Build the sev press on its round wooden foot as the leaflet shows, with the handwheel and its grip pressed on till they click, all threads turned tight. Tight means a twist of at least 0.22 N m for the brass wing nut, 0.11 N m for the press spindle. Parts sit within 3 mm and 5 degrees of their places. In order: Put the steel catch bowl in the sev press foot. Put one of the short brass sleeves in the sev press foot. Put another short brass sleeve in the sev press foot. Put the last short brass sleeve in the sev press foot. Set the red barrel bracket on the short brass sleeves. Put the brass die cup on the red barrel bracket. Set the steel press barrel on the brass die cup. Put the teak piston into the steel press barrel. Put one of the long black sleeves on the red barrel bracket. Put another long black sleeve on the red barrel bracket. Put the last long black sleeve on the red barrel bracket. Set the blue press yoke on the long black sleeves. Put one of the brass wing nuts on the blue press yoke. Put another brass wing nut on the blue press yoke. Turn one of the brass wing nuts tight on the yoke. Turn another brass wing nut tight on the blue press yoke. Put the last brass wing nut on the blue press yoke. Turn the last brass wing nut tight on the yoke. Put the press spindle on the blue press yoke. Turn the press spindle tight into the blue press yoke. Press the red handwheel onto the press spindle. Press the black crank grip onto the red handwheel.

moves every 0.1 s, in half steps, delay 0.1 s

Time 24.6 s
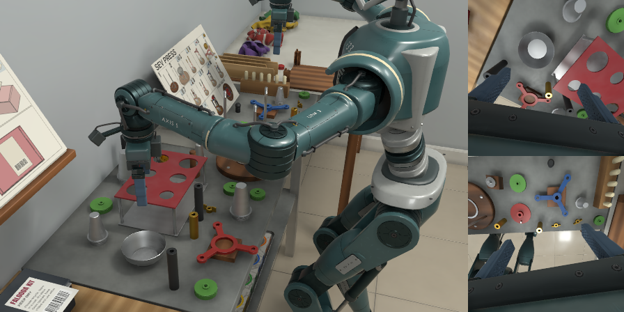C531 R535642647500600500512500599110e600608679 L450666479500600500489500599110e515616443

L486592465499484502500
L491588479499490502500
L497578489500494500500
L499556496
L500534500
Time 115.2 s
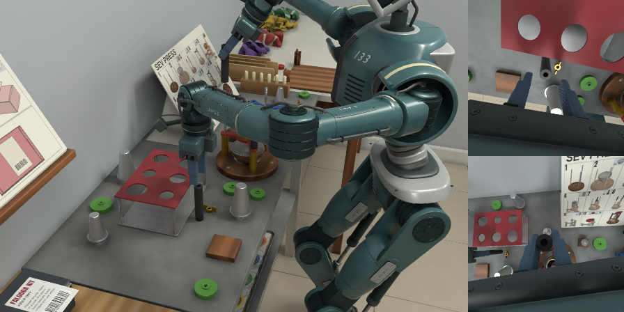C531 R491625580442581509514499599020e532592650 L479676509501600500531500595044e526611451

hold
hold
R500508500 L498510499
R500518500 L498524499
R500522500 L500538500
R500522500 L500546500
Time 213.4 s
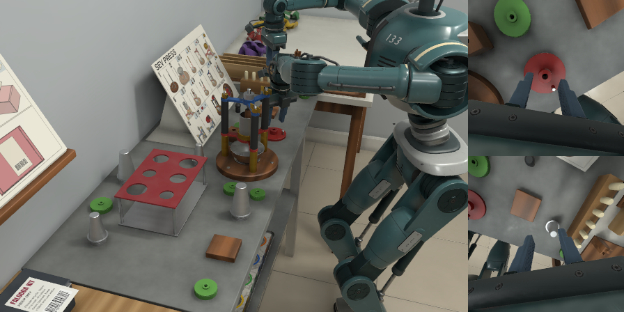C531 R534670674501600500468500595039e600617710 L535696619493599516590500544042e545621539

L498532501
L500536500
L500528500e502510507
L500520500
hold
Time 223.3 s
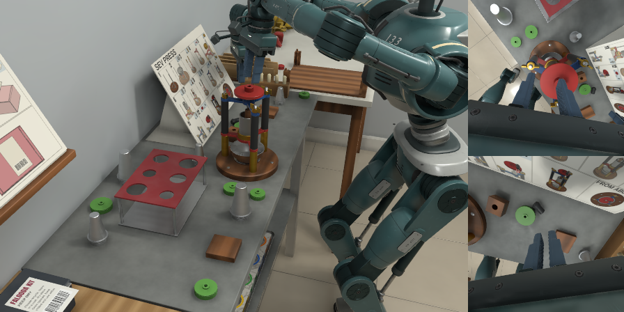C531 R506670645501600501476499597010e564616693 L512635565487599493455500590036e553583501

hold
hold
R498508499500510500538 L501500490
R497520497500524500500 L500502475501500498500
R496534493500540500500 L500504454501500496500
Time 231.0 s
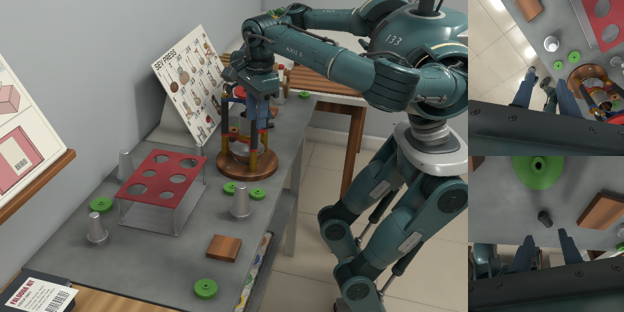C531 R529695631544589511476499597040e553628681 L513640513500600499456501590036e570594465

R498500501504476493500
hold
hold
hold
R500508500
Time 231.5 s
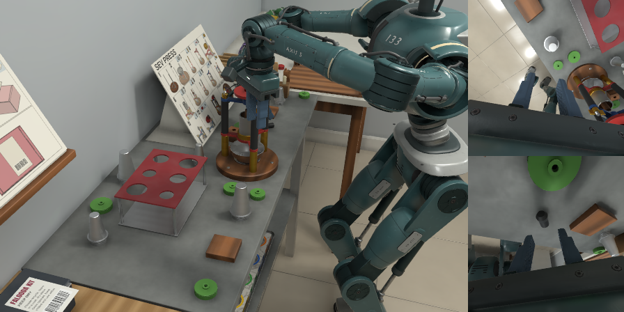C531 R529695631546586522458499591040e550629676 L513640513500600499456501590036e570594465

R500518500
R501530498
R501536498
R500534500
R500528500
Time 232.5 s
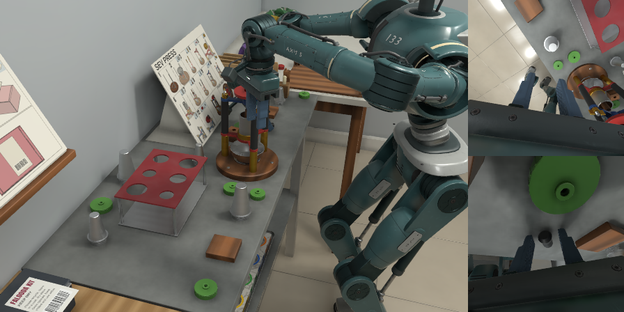C531 R529706631546586522458499591040e549633674 L513640513500600499456501590036e570594465

hold
R500500500
hold
hold
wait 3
R500488500
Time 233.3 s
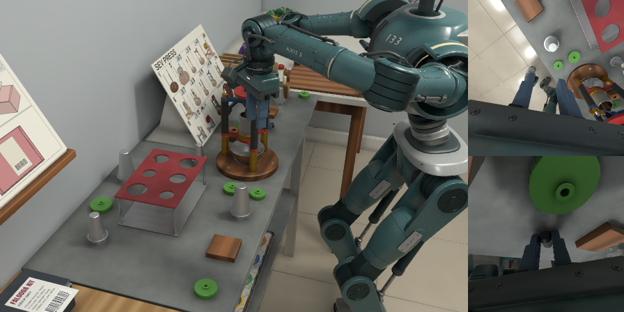C531 R529706631546586522458499591020e549633674 L513640513500600499456501590036e570594465

R500476500
R500464500
R500458500
R500448500
R498438499
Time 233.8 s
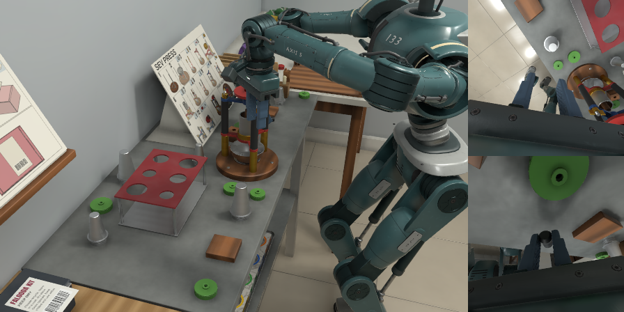C531 R529698631546586522458499591020e550630676 L513640513500600499456501590036e570594465

R500420500e498452508
R500404500e498424508
R501396498499500502500e503408505
R498396493497498505500e506400500
R492408483493492513500e512416501
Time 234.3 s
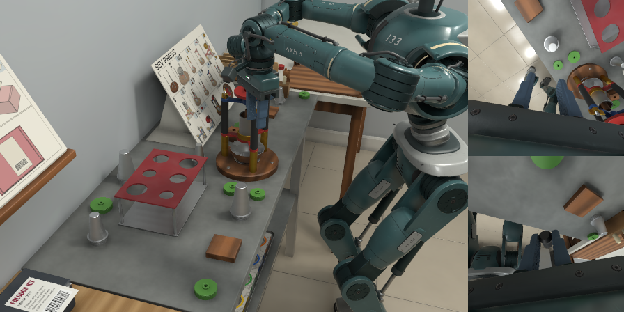C531 R529675631545587522458499591020e550614678 L513640513500600499456500590036e570594465

R487420472488488522500
R486440467485486527500
R484456465484486531500
R483468462482486530500
R483474462480484530500
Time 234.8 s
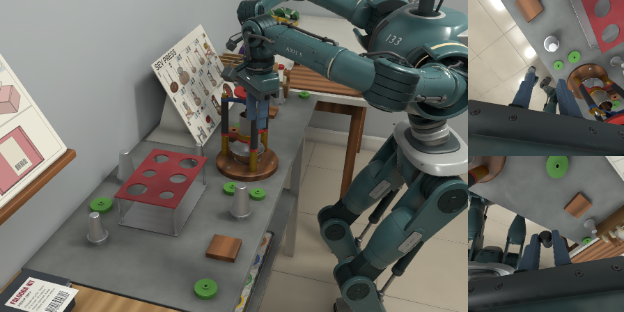C531 R526655624523596515449499586020e553599679 L513640513500600499456501590036e570594465

R483476462480484528500
R484476460480486528500
R484476460478486527500
R484474460476484527500
R484474459476484527500
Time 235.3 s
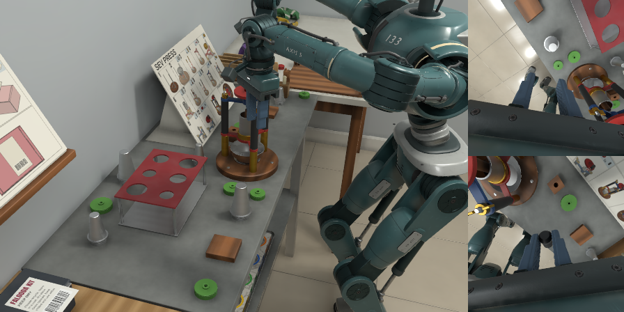C531 R521648613495600497437499577020e556598682 L513640513500600499456500590036e570594465

R486474459476484527500
R486474459474484526500
R486472459473484524500
R488472458473484524500
R488472458474486522500
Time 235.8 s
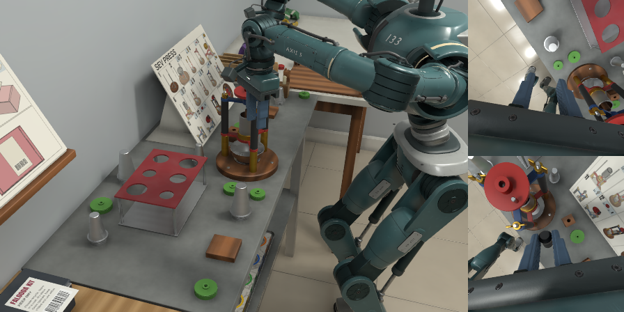C531 R517641601473592472425499567020e559600687 L513640513500600499456501590036e570594465

R488470458472484521500
R488470460472484521500
R490470460470484521500
R490472458470484519500
R492478461471486517500
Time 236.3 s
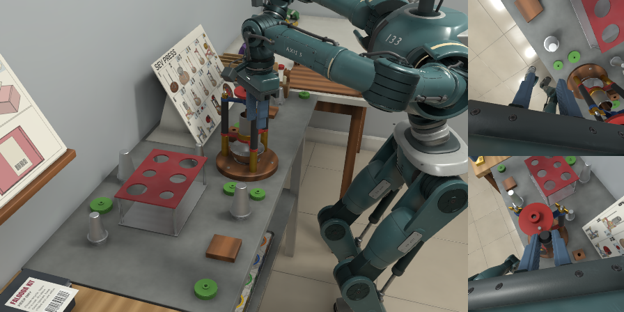C531 R513633589462574444416499555020e561605690 L513640513500600499456500590036e570594465

R493488465473486516500
R495506478483490510500
R498520491493496504500
R501516498e503500503
R500506500
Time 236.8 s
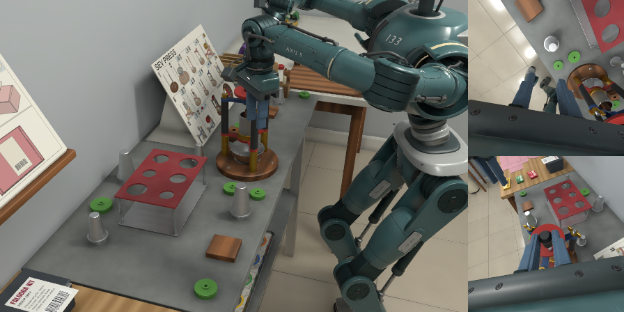C531 R512632582461557427411499546020e562612691 L513640513500600499456501590036e570594465

hold
hold
R500508500
R499518498
R499524498
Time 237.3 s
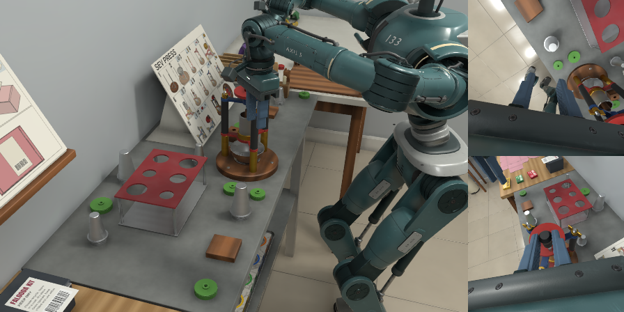C531 R512633582461557428411499546020e562611691 L513640513500600499456500590036e570594465

R500522500502500501500
R500520500
R500518500
R500518500
R500524500
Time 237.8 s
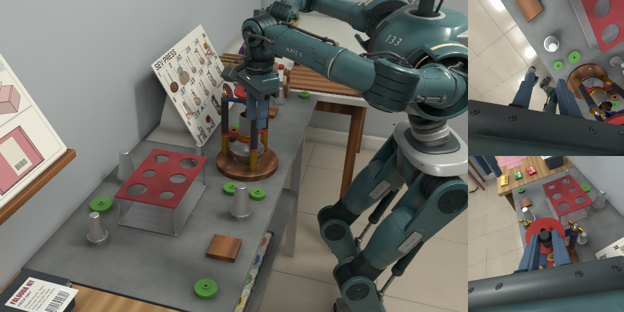C531 R512639582461557428411498546020e562613691 L513640513500600499456501590036e570594465

R498526499
R500522500
R500522500
R500528500
R498528499
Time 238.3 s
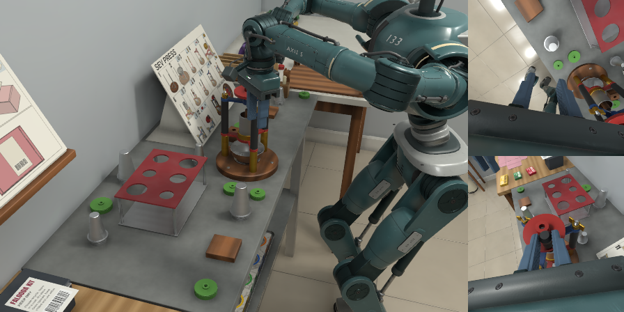C531 R512643582460556427411497546020e562616692 L514640513500600499456500590036e570594465

hold
R498524499
R498518499
R498512499
R498508499
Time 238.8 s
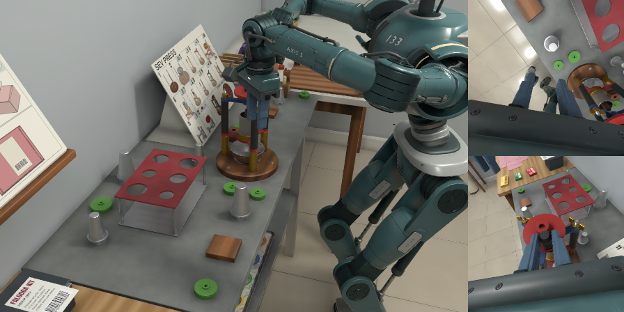C531 R512643582460555427411497546020e562616692 L514640513500600499456500590036e570594465

R498506499
hold
hold
R498506499503500497509
hold
R498502499
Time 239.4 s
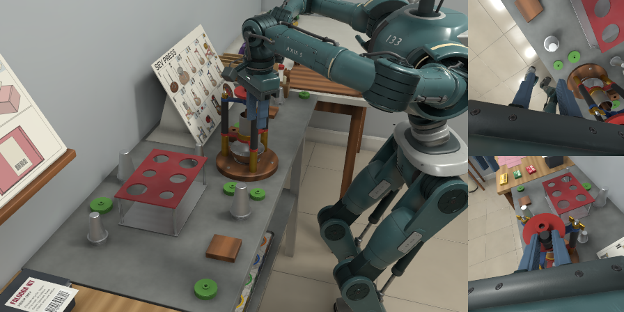C531 R512643582461557428411498546020e562615691 L514640513500600499456500590036e570594465

R498498499
R498494499500502500509
R498490499
hold
R498490499498500501500
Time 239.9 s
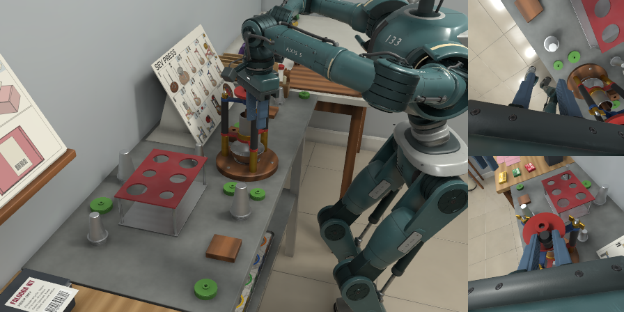C531 R512643582461559429411498547021e561615691 L513640513500600499456501590036e570594465

hold
hold
R498492499498500501511
hold
hold
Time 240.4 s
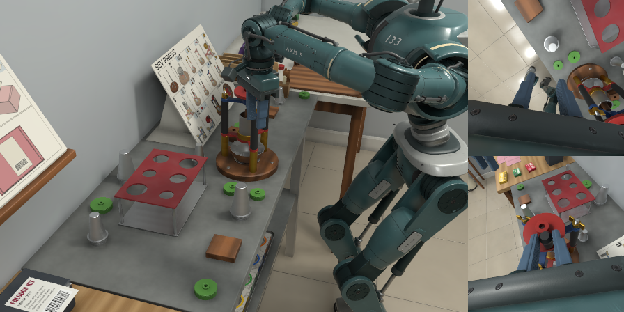C531 R511641581461558428411498546026e561615691 L513640513500600499456501590036e570594465

hold
R503498505
R507490512
R509478519
R509468519
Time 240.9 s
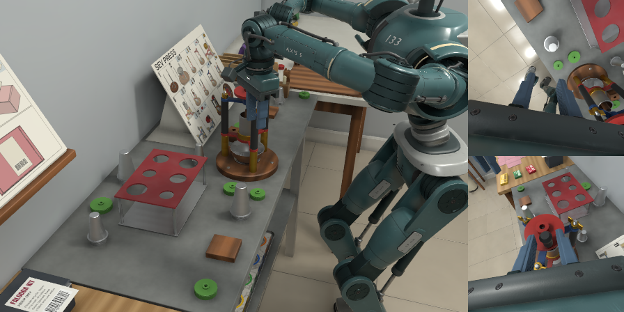C531 R512640583461558428411499546032e563614692 L513640513500600499456501590036e570594465

R509466521505500497500
R507476527514500493500
R507488535521500489500e506470502
R509502544526500486500
R511512551529500483500
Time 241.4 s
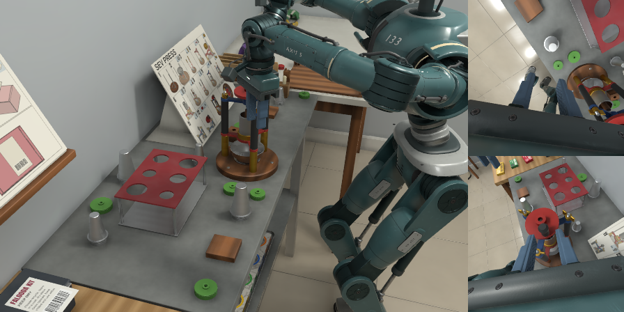C531 R515633591465568435411498546032e566609694 L513640513500600499456500590036e570594465

R513516553531500483500
R511512553531500483500
R511512553531500483500
R511512553531500483500
R513512553531502483500
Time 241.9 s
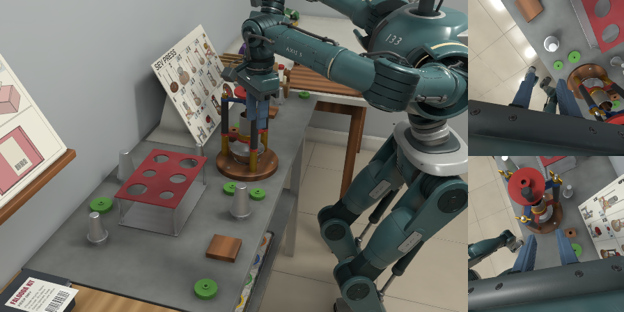C531 R518636606478588458411499546032e566605694 L513640513500600499456501590036e570594465

R513510553531502483500
R513510553531500483500e494482490
R513510553531500483500e494482490
R513510553531500483500e493482488
R511508546529500485500
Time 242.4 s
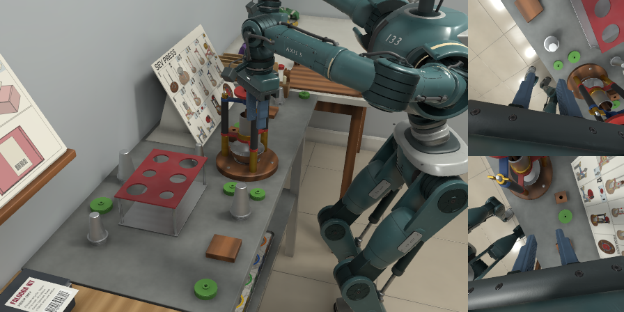C531 R522639621493599486411500546032e565601692 L513640513500600499456501590036e570594465

R509504537521500489500
R506502522512500493500
R502500509505500497500
hold
hold
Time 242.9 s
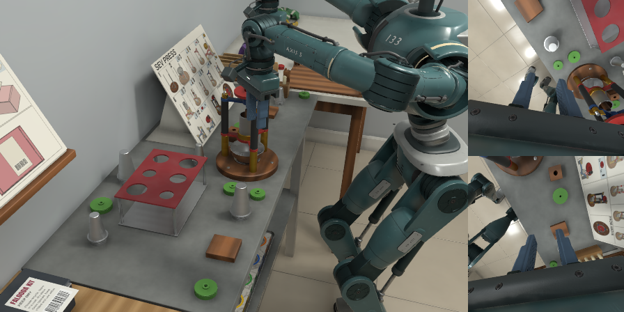C531 R524640628500600500411500546032e564599690 L513640513500600499456501590036e570594465

hold
hold
hold
hold
hold
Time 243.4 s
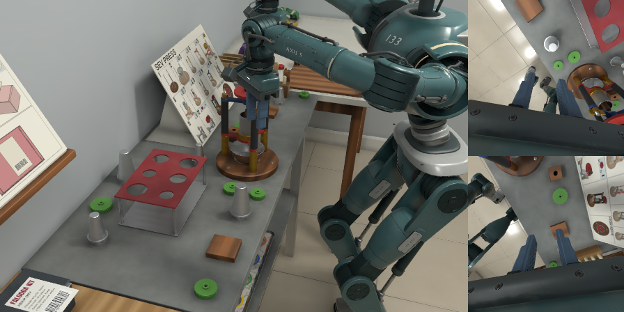C531 R524640628500600500411500546032e564599690 L513640513500600499456501590036e570594465

hold
hold
hold
hold
hold
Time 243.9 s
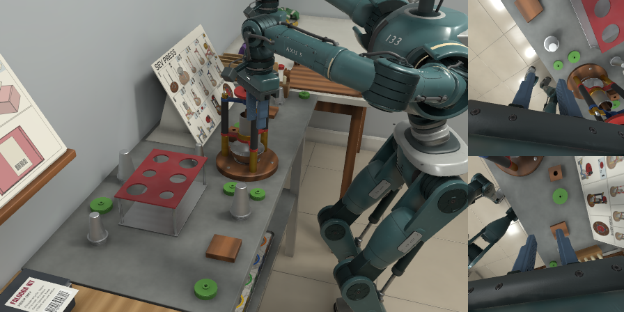C531 R524640628500600500411500546032e564599690 L513640513500600499456501590036e570594465

done
